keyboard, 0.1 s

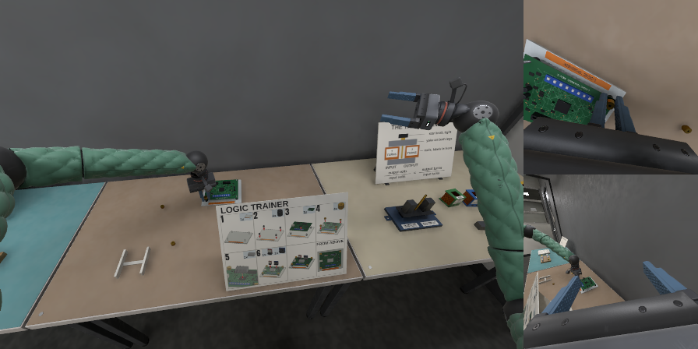R 397 289 630, -87 7 49, 47 -23 85, 110. L -255 726 637, 0 100 -1, -93 0 -37, 15. Base. Camera 766, 0 68 74, 100 0 0

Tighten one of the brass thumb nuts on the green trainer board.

L> a1 z10
